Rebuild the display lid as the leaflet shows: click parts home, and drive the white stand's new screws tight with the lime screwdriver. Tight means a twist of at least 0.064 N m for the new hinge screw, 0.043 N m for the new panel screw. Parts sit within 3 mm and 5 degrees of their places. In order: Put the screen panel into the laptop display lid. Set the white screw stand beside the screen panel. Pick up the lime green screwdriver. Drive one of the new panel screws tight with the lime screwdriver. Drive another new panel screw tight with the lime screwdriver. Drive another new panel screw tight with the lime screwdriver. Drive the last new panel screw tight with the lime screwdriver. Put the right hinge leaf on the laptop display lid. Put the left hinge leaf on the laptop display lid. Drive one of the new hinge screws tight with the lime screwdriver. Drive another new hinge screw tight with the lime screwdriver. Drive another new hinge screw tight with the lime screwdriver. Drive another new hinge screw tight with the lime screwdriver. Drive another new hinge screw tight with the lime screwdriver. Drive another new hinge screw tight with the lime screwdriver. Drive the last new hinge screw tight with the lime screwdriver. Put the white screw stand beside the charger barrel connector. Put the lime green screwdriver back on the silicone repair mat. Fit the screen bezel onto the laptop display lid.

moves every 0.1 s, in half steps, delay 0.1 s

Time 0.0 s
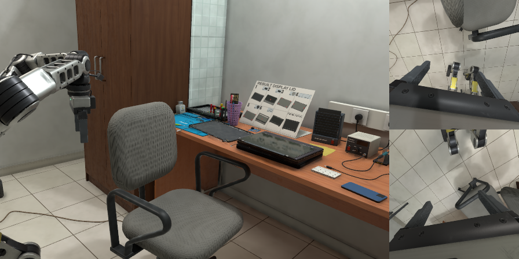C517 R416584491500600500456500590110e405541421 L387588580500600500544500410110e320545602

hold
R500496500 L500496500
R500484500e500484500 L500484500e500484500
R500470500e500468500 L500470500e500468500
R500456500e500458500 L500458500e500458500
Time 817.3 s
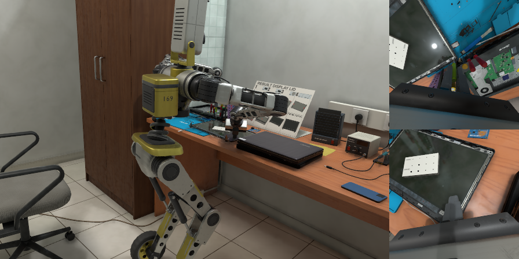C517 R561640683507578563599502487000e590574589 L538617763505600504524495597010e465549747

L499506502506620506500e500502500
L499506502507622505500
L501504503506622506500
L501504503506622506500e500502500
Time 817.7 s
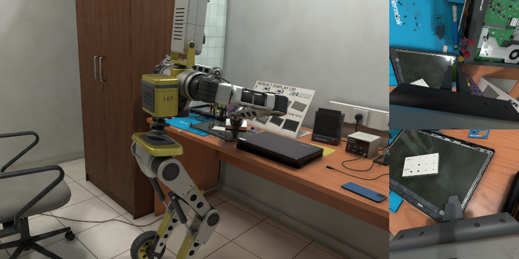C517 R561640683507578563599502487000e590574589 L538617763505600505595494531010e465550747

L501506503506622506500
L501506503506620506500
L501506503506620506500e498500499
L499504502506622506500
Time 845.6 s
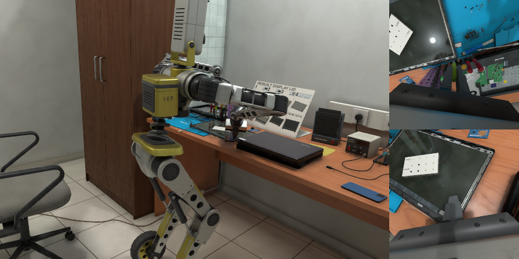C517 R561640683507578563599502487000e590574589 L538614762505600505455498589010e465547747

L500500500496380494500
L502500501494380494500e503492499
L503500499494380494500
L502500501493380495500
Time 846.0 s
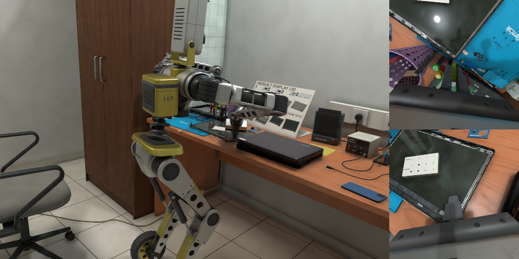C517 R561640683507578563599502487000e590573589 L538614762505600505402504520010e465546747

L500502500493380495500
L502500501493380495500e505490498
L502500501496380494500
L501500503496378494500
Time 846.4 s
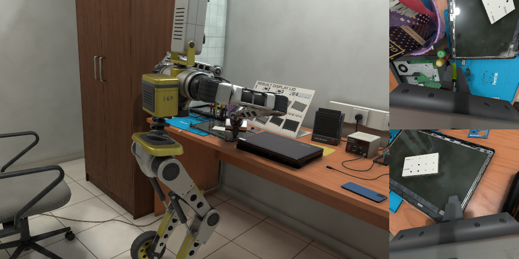C517 R561640683507578563599502487000e590573589 L538614763505600505423507436010e466545747

L499502502493378495500
L499500502493388495500
L500500500497430497500
hold
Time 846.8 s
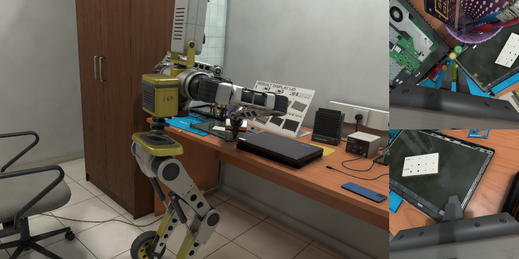C517 R561640683507578563599502487000e590573589 L538614763505600505488505401010e466545747

L500500500500496500500
hold
hold
L500508500
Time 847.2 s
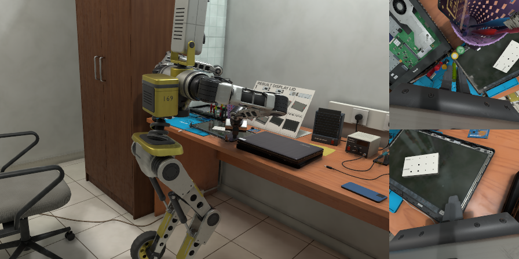C517 R561640683507578563599502487000e590573589 L538614763505600505490505401010e466545747

L500514500
L500516500500498500500
L500512500
L500508500
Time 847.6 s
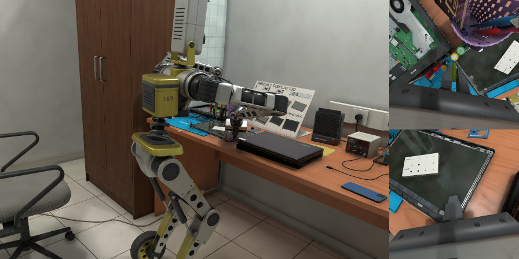C517 R561640683507578563599502487000e590573589 L538617763505600505491505401010e467545747

L499506502
L499506502
L499506502500508500500e503496499
L500506500503550503500e503496499
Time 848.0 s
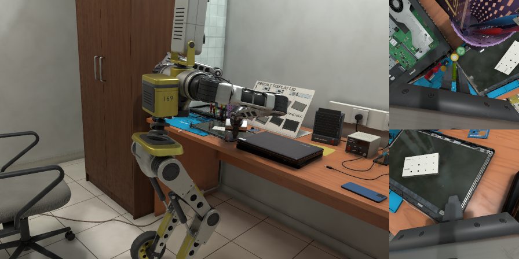C517 R561640683507578563599502487000e590574589 L538617763505600505488505401010e467545747

L500506500505596504500
L500506500504618506500
L500506500504620506500
L500506500506620506500
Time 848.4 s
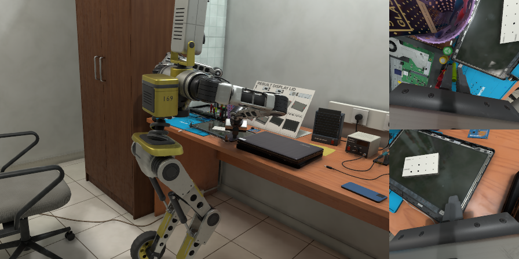C517 R561640683507578563599502487000e590574589 L538617763504600504422506438010e467546747

L498506499507622505500e497502501
L497506501505622504500
L499506502504622506500
L499506502506622506500
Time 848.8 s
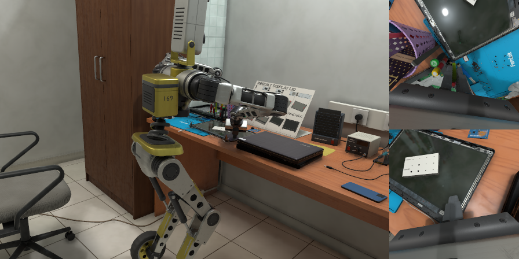C517 R561640683507578563599502487000e590573589 L538617762505600504403504523010e466547747

L500506500507622505500e500500500
L499506502507622505500
L499506502505622504500
L499506502504622506500
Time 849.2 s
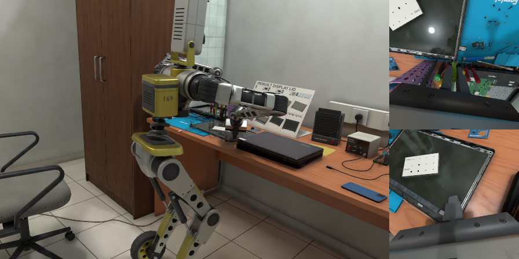C517 R561640683507578563599502487000e590574589 L538617762505600505458498591010e465548747

L499506502506622506500
L501506503507620505500
L499506502505620504500e500498500
L499506502504622506500
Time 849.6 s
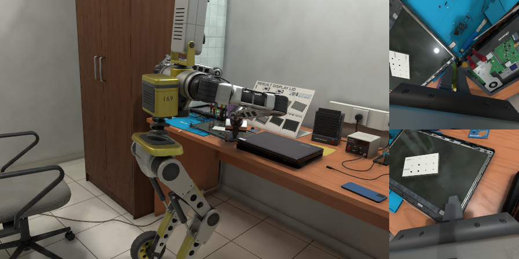C517 R561640683507578563599502487000e590574589 L538617763505600505544493590010e465548747

L501506503506622506500
L501506503506622506500
L501506503504622506500
L499506502504620506500
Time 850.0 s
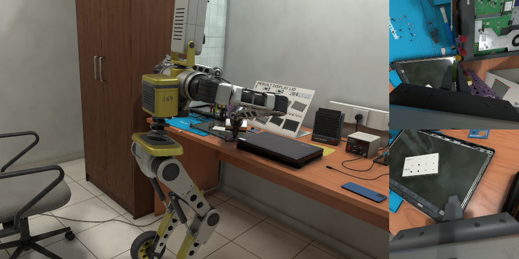C517 R561640683507578563599502487000e590574589 L538617763505600505598494520010e465550747

L499506502507620505500e502500501
L500506500507622505500
L502506501506622506500
L502506501506620506500
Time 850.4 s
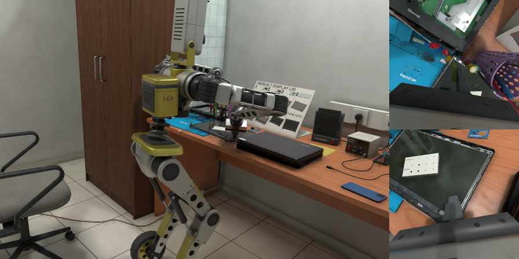C517 R561640683507578563599502487000e590574589 L538617763505600505577499436010e465550747

L502506501506612506500
L501506503503572503500e498498499
L499506502
hold
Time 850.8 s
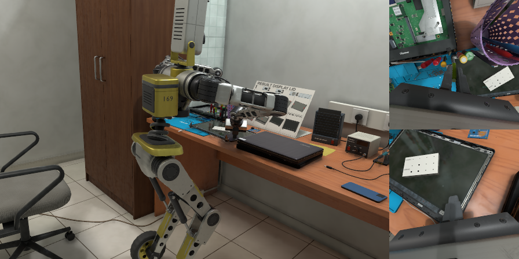C517 R561640683507578563599502487000e590573589 L538617763505600504533502406010e466550747

hold
L500500500
L500496500500492500500
L499496502499452497500
L501496503496406494500
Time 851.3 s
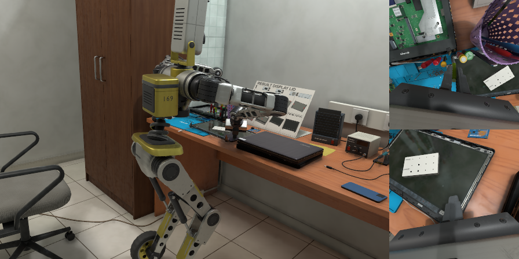C517 R561640683507578563599502487000e590574589 L538617763505600505539503408010e465550747

L500498500494384494500
L498500499493380495500e504494499
L498502499493380495500
L500500500496380494500
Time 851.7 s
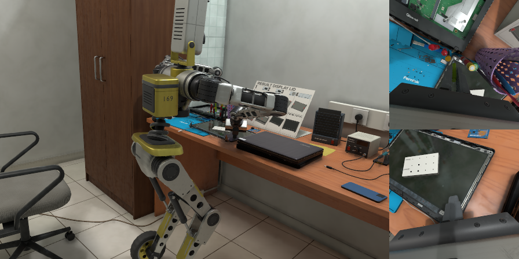C517 R561640683507578563599502487000e590574589 L538617763505600504595497469010e465549747

L500500500496380494500
L500500500494380494500e498494499
L500500500494380494500
L500500500494380494500
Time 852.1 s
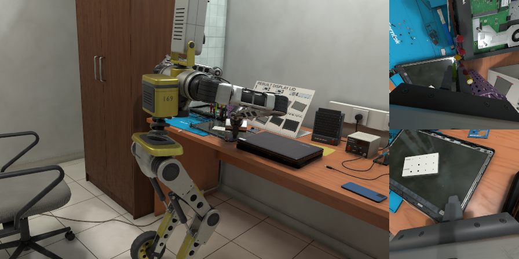C517 R561640683507578563599502487000e590573589 L538617763505600505583493555010e465549747

L500502500493380495500
L500500500493380495500e503492499
L501500498496380494500
L501500498496380494500
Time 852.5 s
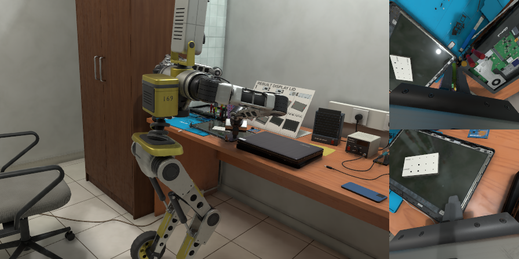C517 R561640683507578563599502487000e590573589 L538617763505600504509495599010e465548747

L500500500494378494500
L500500500493378495500e503494499
L500500500493380495500
L502500501496380494500
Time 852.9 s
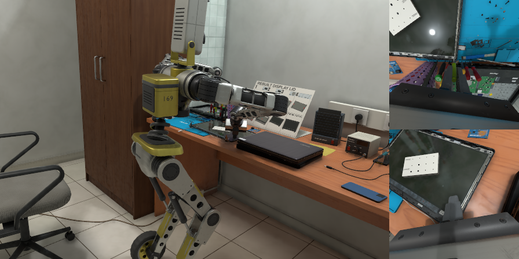C517 R561640683507578563599502487000e590573589 L538617762505600504427500569010e465547747

L502500501496380494500
L502500501493380495500e507492498
L502500501493380495500
L502500501496380494500
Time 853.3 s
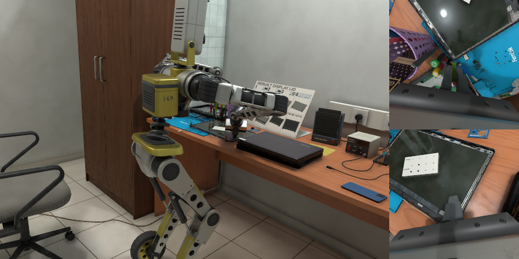C517 R561640683507578563599502487000e590574589 L538617763505600504401505486010e466546747

L500502500496380494500
L500500500493380495500e501492498
L500500500493380495500
L502502501496388494500
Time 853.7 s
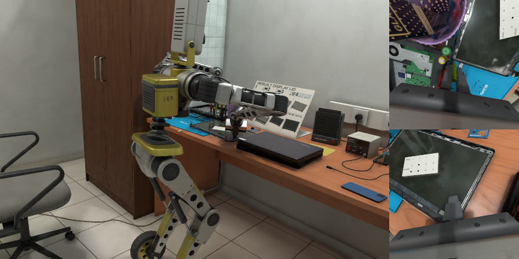C517 R561640683507578563599502487000e590573589 L538617763505600505449506414010e467545747

L501506503497428497500
L499508502
L500506500498496499500
L500506500500508500500
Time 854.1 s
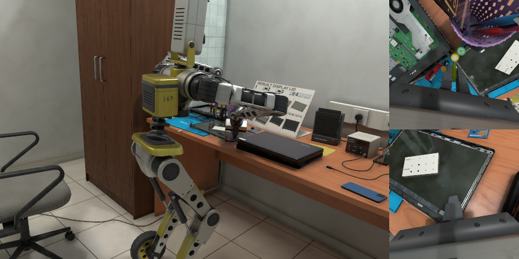C517 R561640683507578563599502487000e590573589 L538617763505600505490505401010e467545747

L501506498501550503500
L499506497505596504500e500498500
L499506497505618504500
L500506500504622506500
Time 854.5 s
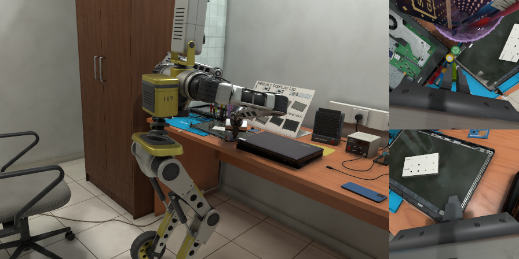C517 R561640683507578563599502487000e590574589 L538617763505600505447507416010e467545747

L500506500504622506500
L498506499506624506500
L498506499506624506500
L497506501506622506500e500500500
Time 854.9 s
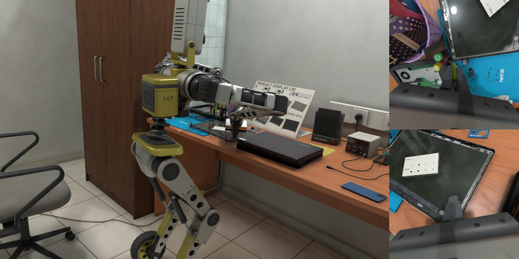C517 R561640683507578563599502487000e590574589 L538617762505600505400505501010e466547747

L497506501504622506500
L499506502506624506500
L499506502506624506500
L499506502507622505500
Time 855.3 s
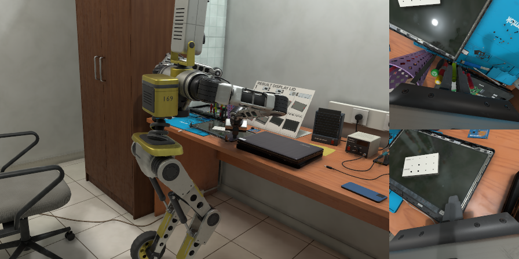C517 R561640683507578563599502487000e590574589 L538617762504600505430500571010e466548747

L499506502505622504500e496502501
L499506502504624506500
L499506502506624506500
L499506502507622505500
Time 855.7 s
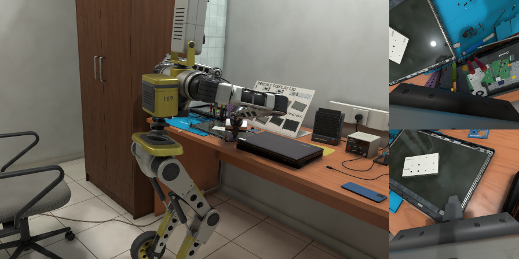C517 R561640683507578563599502487000e590574589 L538617763504600504512495599010e466548747

L499506502505622504500
L501506503506622506500e498500499
L501506503506624506500
L501506503506624506500
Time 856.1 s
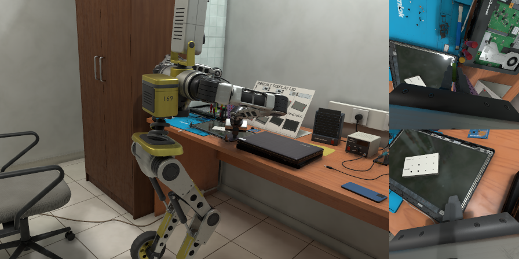C517 R561640683507578563599502487000e590574589 L538617763505600505585493552010e466549747

L499506502504622506500
L501506503504622506500e498500499
L501506503507622505500
L502506501507622505500
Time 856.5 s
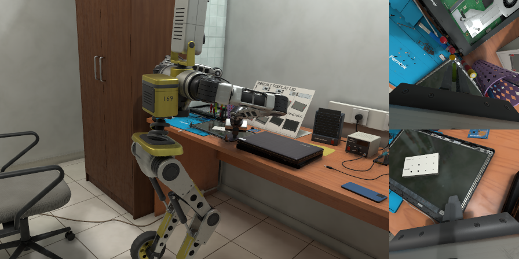C517 R561640683507578563599502487000e590574589 L538617763505600504594497465010e465550747

L500506500506622506500
L500506500506614506500
L499506502503572503500e500500500
L499506502501528503500
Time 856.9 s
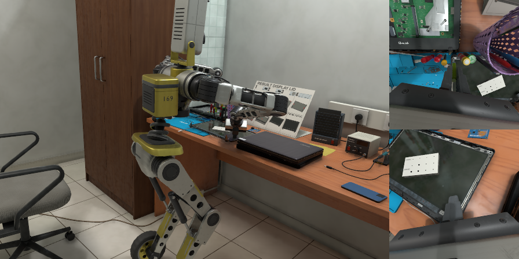C517 R561640683507578563599502487000e590573589 L538617763505600505538502407010e465550747

hold
hold
hold
L499500502
L499496502500492500500
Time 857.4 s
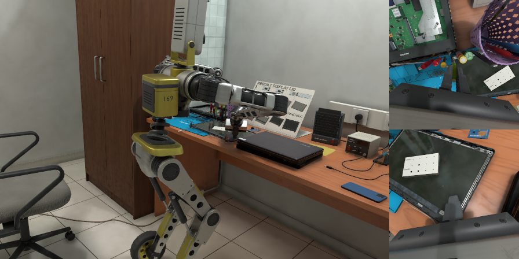C517 R561640683507578563599502487000e590574589 L538617763505600504533503406010e466550747

L499496502499450497500
L500496500496406494500
L498498499494386494500e500494500
L498500499493380495500
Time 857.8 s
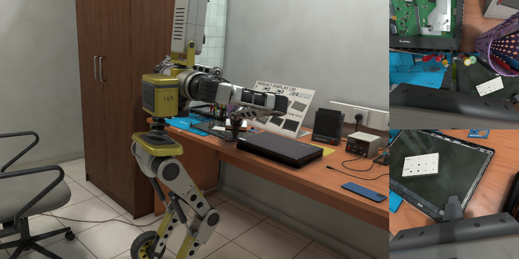C517 R561640683507578563599502487000e590573589 L538617763505600505572500431010e465550747

L500500500493380495500
L500500500496380494500
L500500500496380494500e498496499
L500502500494380494500
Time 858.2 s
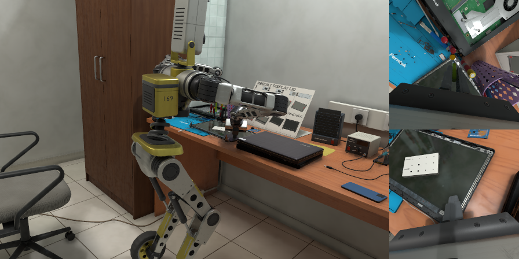C517 R561640683507578563599502487000e590573589 L538617763505600505599495513010e465549747

L500500500494380494500
L498500499493380495500e503492499
L500502500493380495500
L500502500496388494500
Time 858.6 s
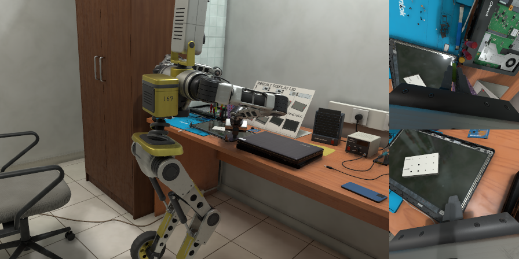C517 R561640683507578563599502487000e590574589 L538617763505600504552494585010e465548747

L500506500497428497500
L500506500
L500506500500496500500
L500506500502508501500
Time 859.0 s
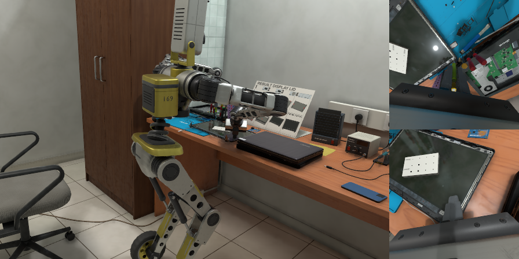C517 R561640683507578563599502487000e590574589 L537617763505600505511495599010e465548747

L500506500501550503500
L500506500504596506500
L499506502504618506500e500500500
L499506502504622506500
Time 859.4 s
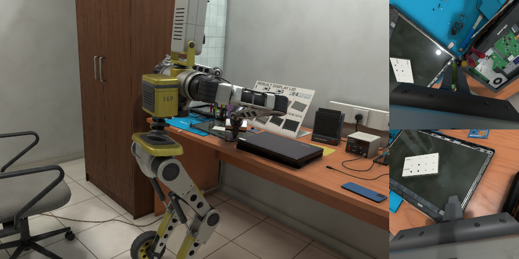C517 R561640683507578563599502487000e590574589 L538617763504600505554493584010e465549747

L501506503504622506500
L502506501506622506500
L502506501507622505500
L500506500505624504500e502500501
